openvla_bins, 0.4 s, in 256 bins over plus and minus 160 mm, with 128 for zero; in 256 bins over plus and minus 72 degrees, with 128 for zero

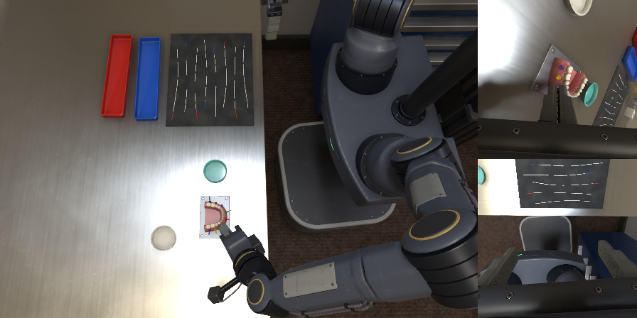R 56 -297 685, 0 29 96, -10 -95 29, 110. L -32 167 807, -40 -33 85, -34 -81 -48, 1. Camera 860, 0 -29 -96

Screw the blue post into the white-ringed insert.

128 128 128 128 128 128 255 128 128 128 110 113 166 6
